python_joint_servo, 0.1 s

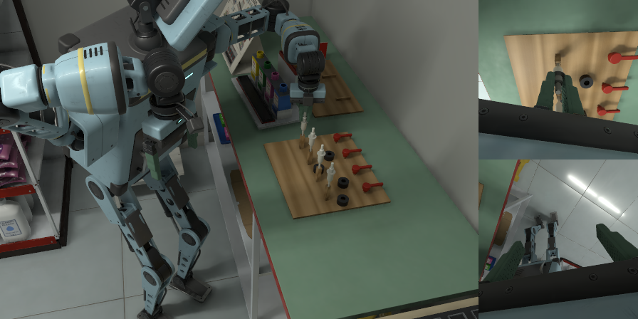R joints 1 137 47 113 -42 88 -131, 356 -244 429, 0 0 -100, 0 -100 0, 110. L joints 97 82 -84 125 85 -87 165, 359 389 143, 0 1 -100, 85 52 0, 13. Torso joints 467. Base. Camera 888 -787 1091, -42 62 -67, 83 56 0
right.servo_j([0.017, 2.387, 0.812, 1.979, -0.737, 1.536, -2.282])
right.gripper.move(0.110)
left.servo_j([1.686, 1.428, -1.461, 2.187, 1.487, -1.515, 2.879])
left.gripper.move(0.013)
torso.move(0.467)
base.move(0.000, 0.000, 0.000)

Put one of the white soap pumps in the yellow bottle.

left.servo_j([1.718, 1.431, -1.424, 2.193, 1.530, -1.567, 2.879])
left.gripper.move(0.000)
